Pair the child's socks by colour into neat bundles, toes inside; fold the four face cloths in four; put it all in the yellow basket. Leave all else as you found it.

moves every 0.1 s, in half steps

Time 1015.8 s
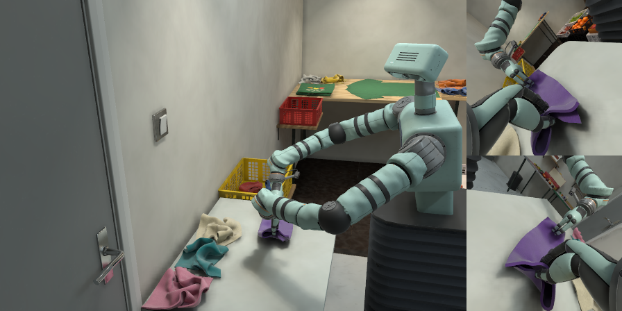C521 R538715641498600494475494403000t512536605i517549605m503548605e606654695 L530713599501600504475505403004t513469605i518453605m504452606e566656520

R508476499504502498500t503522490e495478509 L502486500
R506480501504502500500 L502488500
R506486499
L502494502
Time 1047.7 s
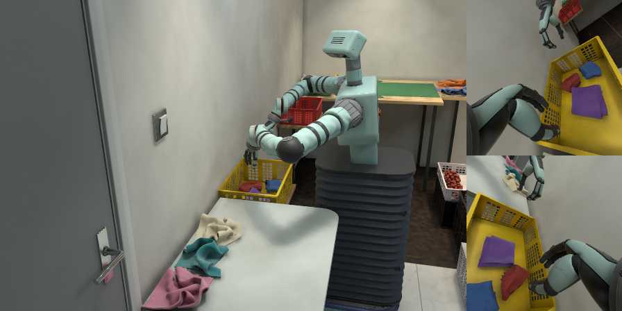C521 R535689766497600498412497453035t513516605i518563605m503563605e600632837 L514689700498600504538504408036t513485604i517436605m503436605e546638608

hold
R502498500
hold
hold
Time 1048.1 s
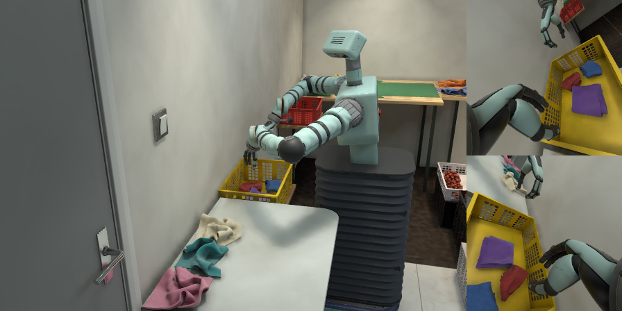C521 R535689766496600499412496453035t513516605i518563605m503563605e600633837 L514689699498600503538504408036t513485604i517436605m503436605e547638607

hold
B497500500
B486502500
L504496500500498500500 B471504500
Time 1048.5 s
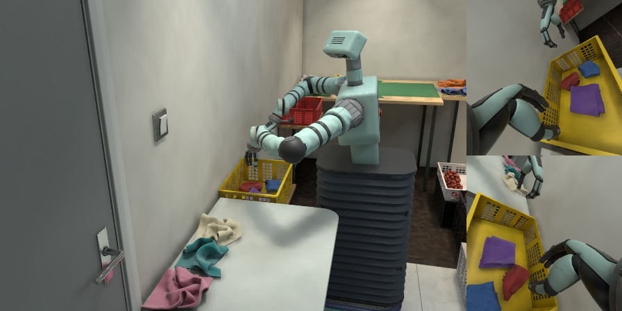C521 R537690765497600498412497453035t513516605i518563605m503563605e602633836 L516690698499600503539503408036t513485604i517436605m503436605e549638606

B459505500
R515490494500500502500 L515490492500500502500 B450507500
R508494497 B445508500
B445507500
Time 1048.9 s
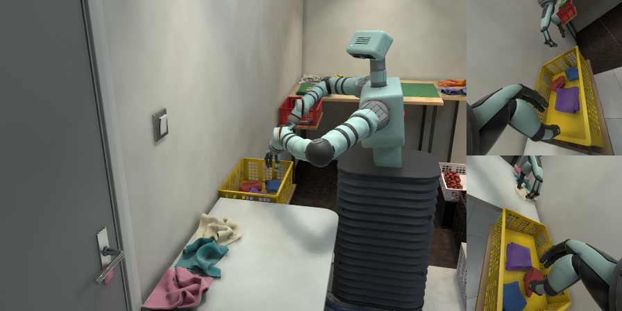C521 R560689754496600498412496453035t513516605i518563605m503563605e622633827 L540689687498600503539504408036t513485604i517436605m503436605e569638597

B450506500
B460505500
B473504501
B487502501
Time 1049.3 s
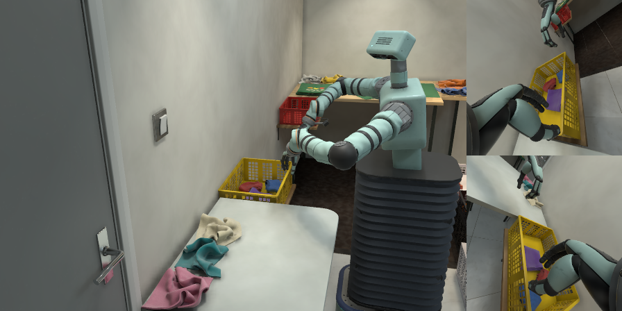C521 R574689747496600499412496453035t513516605i518563605m503563605e638633819 L554689680498600503539504408036t513485604i517436605m503436605e585638590

B497504500
B501510500
B501519500
B500527500
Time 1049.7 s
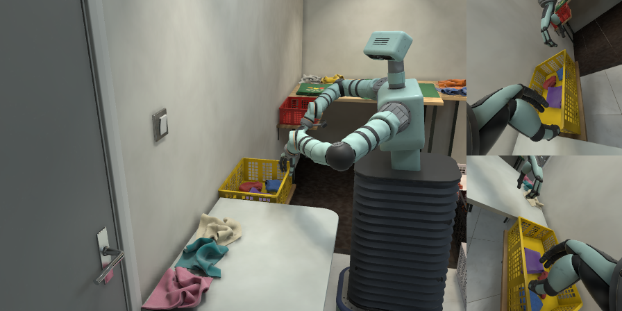C521 R571690743497600498412496453035t513516605i518563605m503563605e637633814 L551689676499600502539503408036t513485604i517436605m503436605e584638585

B500535500
B500542500
B499549500
B499555500
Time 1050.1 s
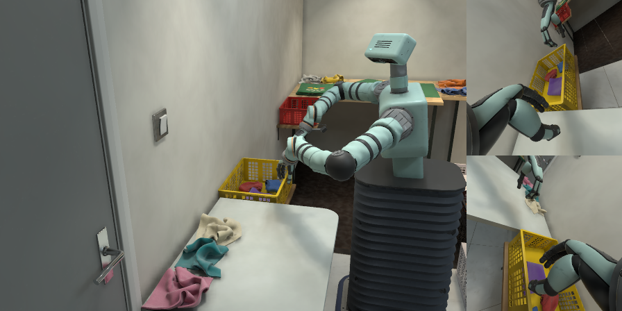C521 R566689723496600498412496453035t513516605i518563605m503563605e632633797 L546689656498600503539503408036t513485604i517436605m503436605e580638567

B500559500
B500563500
B500566500
B499568500
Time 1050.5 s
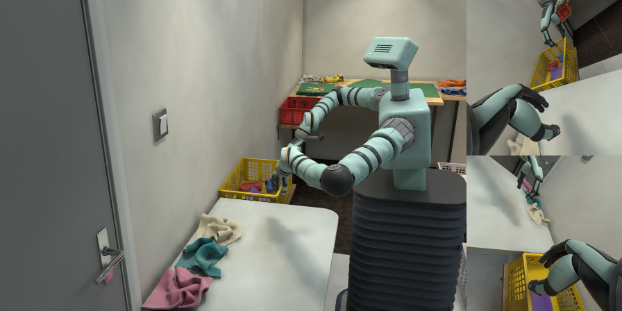C521 R558689696496600498412496453035t513516605i518563605m503563605e624633770 L537689629498600503539503408036t513485604i517436605m503436605e571638540

B499568501
B500567501
B500566500
B499563500
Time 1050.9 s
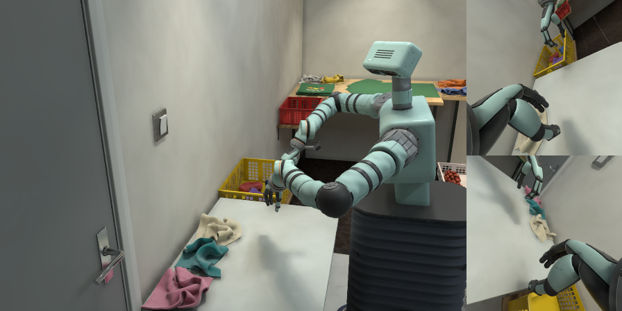C521 R549689666497600498412496453035t513516605i518563605m503563605e615633741 L529689599498600503539504408036t513485604i517436605m503436605e563638511

B499559500
B500554500
B500549500
B500542500
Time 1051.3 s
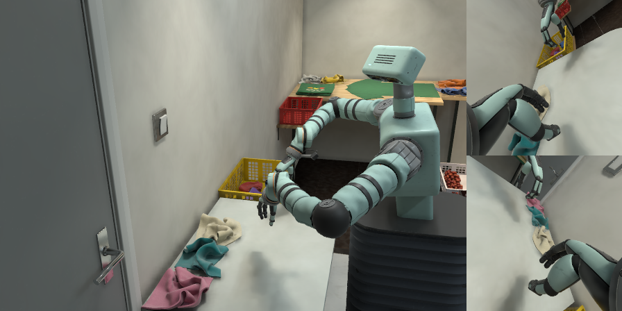C521 R543689644497600499412496453035t513516605i518563605m503563605e608633718 L522689577498600503539504408036t513485604i517436605m503436605e556638488

B500535500
B499527500
B499519500
B500510500
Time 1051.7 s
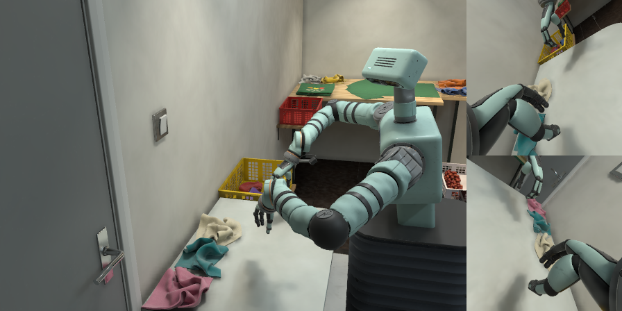C521 R540689633496600499412496453035t513516605i518563605m503563605e605633705 L519689566498600503539504408036t513485604i517436605m503436605e552638476

hold
hold
hold
hold
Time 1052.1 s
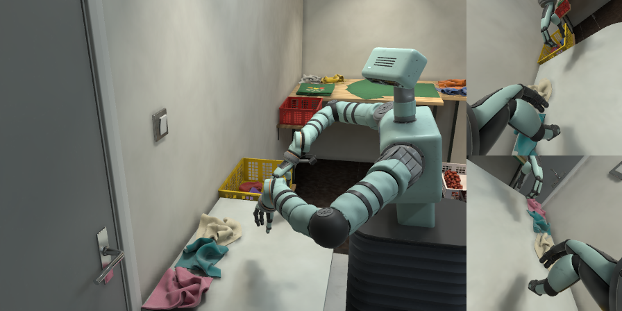C521 R540689634496600498412496453035t513516605i518563605m503563605e605633705 L519689567498600503539503408036t513485604i517436605m503436605e552638475

hold
hold
hold
hold
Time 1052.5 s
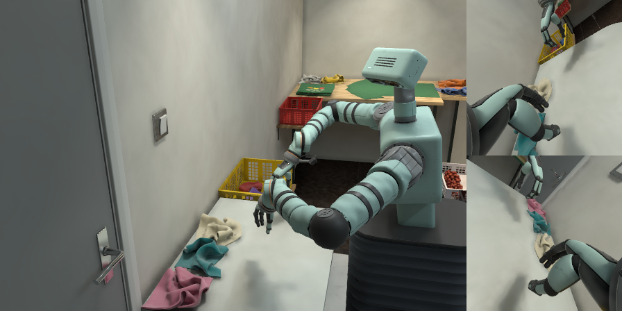C521 R540689634496600498412496453035t513516605i518563605m503563605e605633705 L519689566498600503539504408036t513485604i517436605m503436605e552638475

R502498504 L497500514500498500500
R503498506500498500500 L491504527498494500500
R505500506 L486506538498490498500
R505502508500498500500 L483510546498490498500
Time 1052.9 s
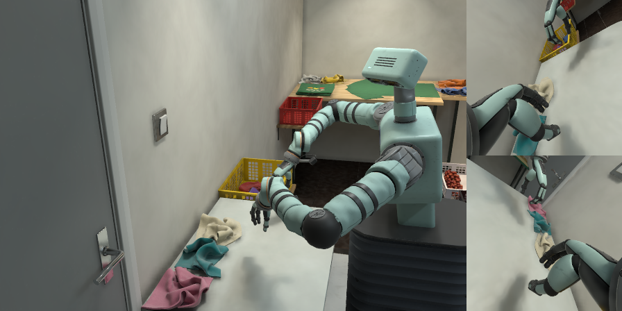C521 R540690635497600498412496452035t513516605i518563605m503563605e605633705 L516691573500600502544502410036t513485604i517436605m503436605e549641480

R503504510500496500500 L481516552498488500500
R503504512500496500500 L480518556498486500500
R503504512500496500500 L480520556498486500500
R503506512500496500500 L480522556498486500500
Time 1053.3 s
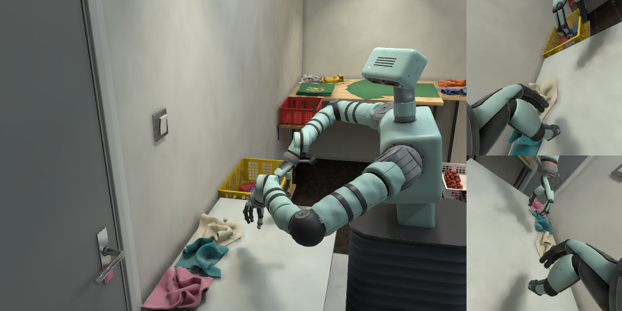C521 R540691637497600498414496449035t513516605i518563605m503563605e607632706 L511696586500600500553500415036t513485604i517436605m503436605e543648493

R503508510500496500500 L480526556498486498500
R503508510500496500500 L480528554498484498500
R503506510500496500500 L479528552498484500500
R503508512500496500500 L481528550498486500500
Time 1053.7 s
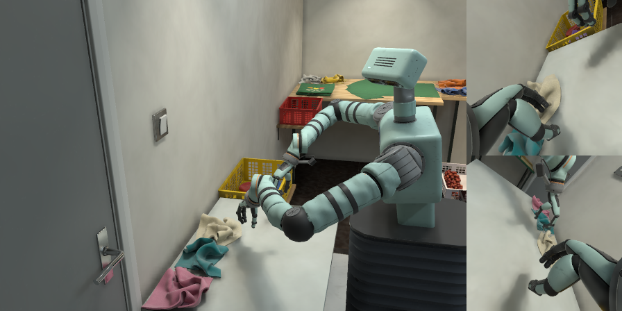C521 R540694640497600498416496447035t513516605i518563605m503563605e609632707 L507703598503600498562497422036t513485604i517436605m503436605e540653507

R501510510500496500500 L483530550496486500500
R501510510500494500500 L481532552498486500500
R501512512500492500500 L481536552498486500500
R499514512500492502500 L483540548498486498500
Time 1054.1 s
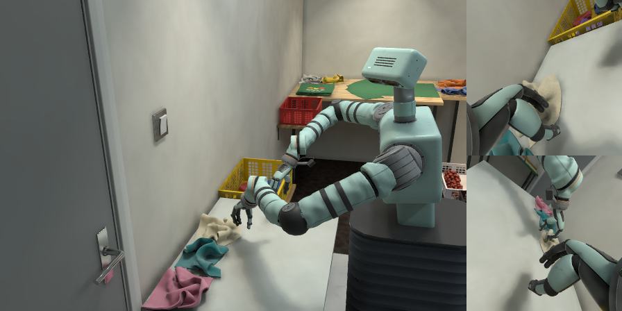C521 R540697643497600498418496442035t513516605i518563605m503563605e610633707 L502711609504600496570494429036t513485604i517436605m503436605e539658523

R499510508500494502500 L488540535498488498500
R502504502500496500500 L494540521498490500500
L497536508
L500528500
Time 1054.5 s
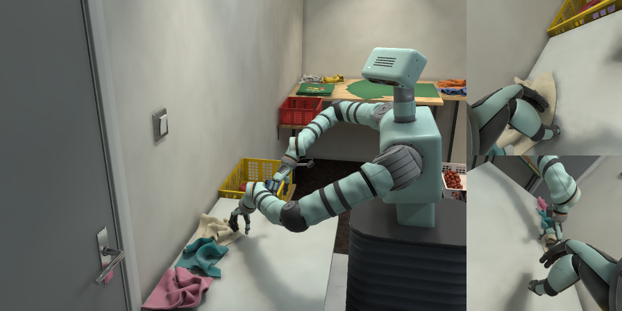C521 R540698644497600497420496440035t513516605i518563605m503563605e610633707 L501720614506600494574492433036t513485604i517436605m503436605e541661532

L502514496
hold
hold
Li500501500
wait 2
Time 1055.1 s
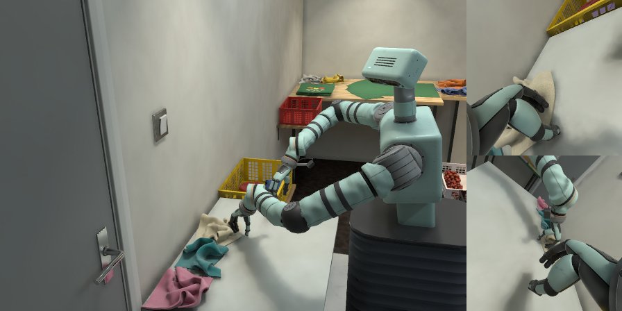C521 R540698644497600498420496440035t513516605i518563605m503563605e610633707 L500721614505600495574493433036t513485604i517437605m503437605e542662532

hold
R500496496
Li501501501
hold
R502498498
hold
L506502497m500500501
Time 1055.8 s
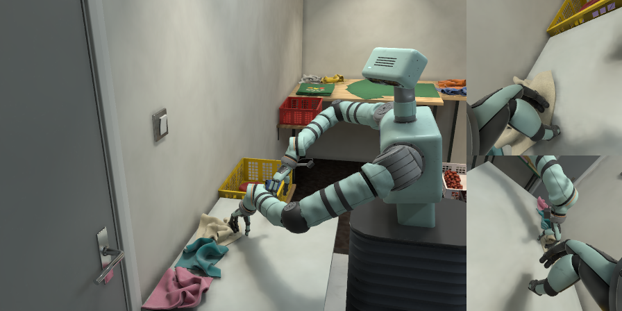C521 R540698643497600498420496440035t513516605i518563605m503563605e610633707 L500721614505600495574493433035t513485604i518437606m504437605e542662532

L514502495
L523502493i500500499
L531502493
L539502492
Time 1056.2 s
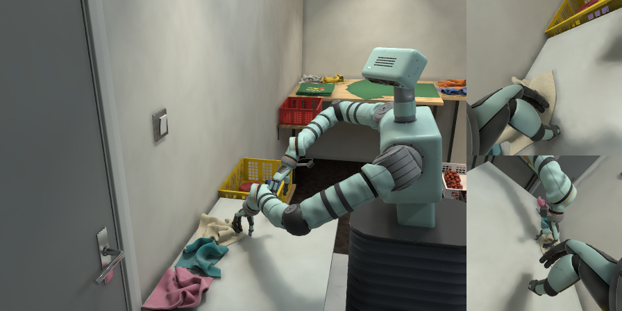C521 R540698643497600497420496440035t513516605i518563605m503563605e610633707 L504721613504600495574493433035t513485604i518437605m503437605e543663530

L543502491i500499500m500499500
L543502491
L543502491500500498500
L545502491
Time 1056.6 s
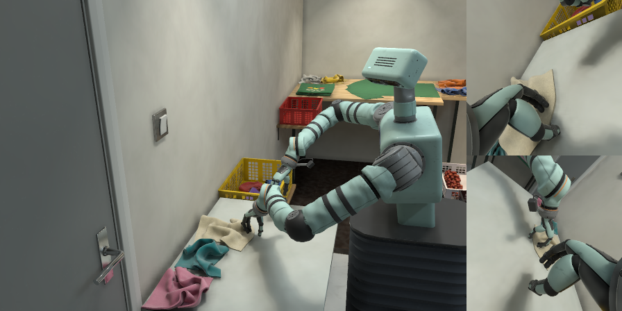C521 R540698643497600498420496440035t513516605i518563605m503563605e610633707 L513721612504600495574494433036t513485604i518436605m503436605e544666526

L545502491i499500500
L545502491e505508489
L545502491m500500501
L543502491
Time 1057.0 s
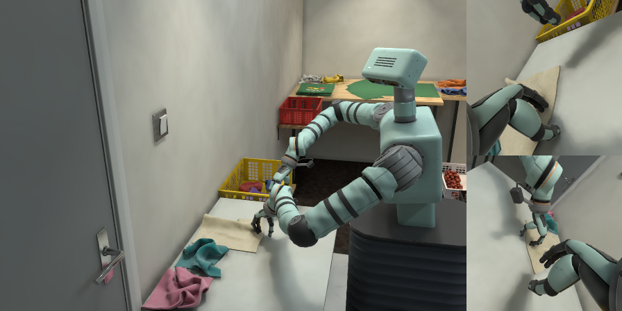C521 R540698643497600498420496440035t513516605i518563605m503563605e610633707 L523721611504600496574494433036t513485604i517436605m503436605e546669523

L539502492
L533502492
L528502495i501501500m500501500
L520502496i501501501
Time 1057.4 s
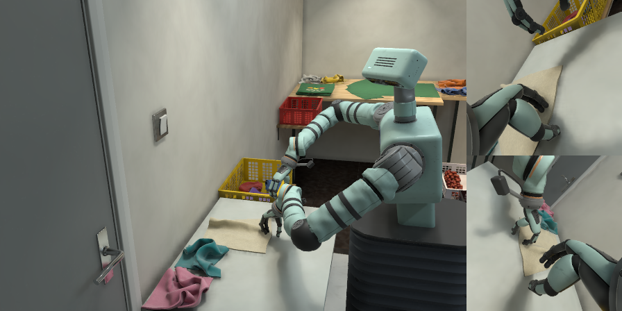C521 R540698643497600498420496440035t513516605i518563605m503563605e610633707 L530721610504600495574494433036t513485604i517436605m503436605e547671522

hold
hold
hold
L503492492
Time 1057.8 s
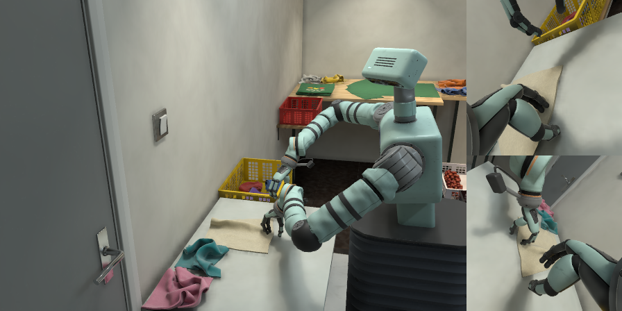C521 R540698643497600498420496440035t513516605i518563605m503563605e610633707 L531721610505600495574494433036t513485604i518437606m503437605e548671522

L505482487
L503470486
L500464480500502500500i500500499
L499462474502506502500
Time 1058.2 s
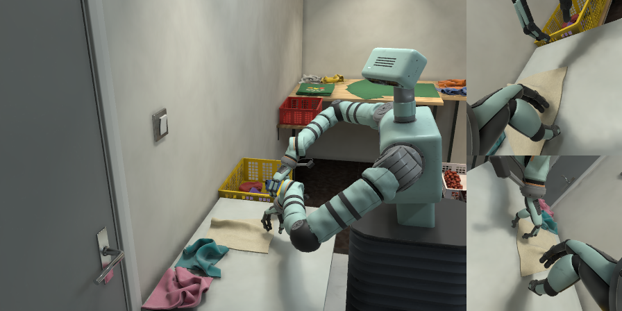C521 R540698643497600497420496440035t513516605i518563605m503563605e610633707 L531715606504600496573494432035t513485604i518437605m503437605e546669519

L495462470504508504500
L492464467504510504500
L490466463504510504500
L487468457504510504500
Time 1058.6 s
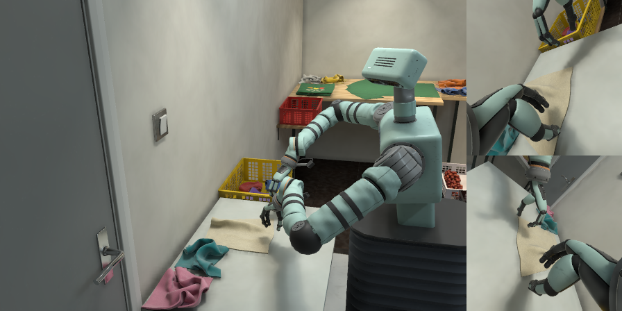C521 R540698643497600497420496440035t513516605i518563605m503563605e610633707 L528707599501600499568499427035t513485604i518437605m503437605e545664509

L487470455504510504500e497466448
L485476455504510504500
L485480457502508504500
L488486465502506502500
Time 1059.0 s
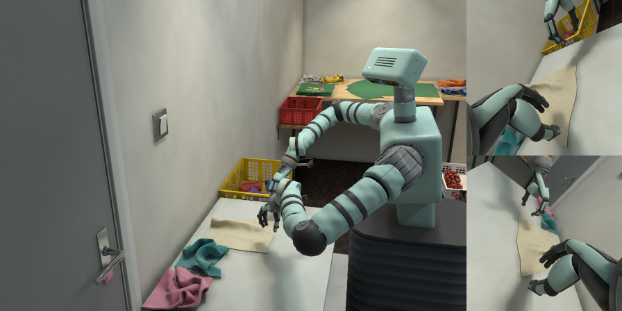C521 R540698643497600498420496440035t513516605i518563605m503563605e610633707 L525703589498600502563503422035t513485604i518437605m503437605e545658497

L491490475502504502500
L497494486
L499496494500502500500
hold
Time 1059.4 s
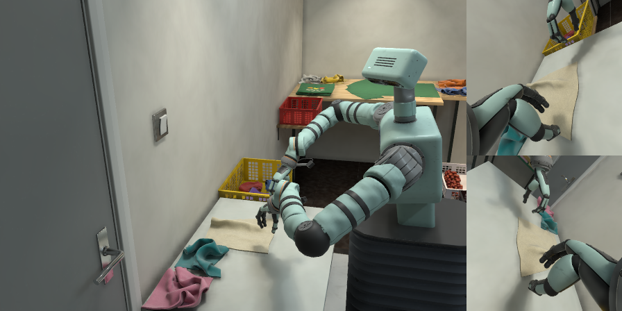C521 R540698643497600498420496440035t513516605i518563605m503563605e610633707 L524702587498600503561503421035t513485604i518437605m503437605e546656493

hold
hold
R493502495t500503500i500499500 L500502500t500498500i500501500m500501500
R485510488t500509498i500495499m500498499 L496506500500502500500t500491499i500505499m500503499
R478518484500498500500t500503500i500498500m500499500 L492510501500506500500t500497500i500501500m500501500
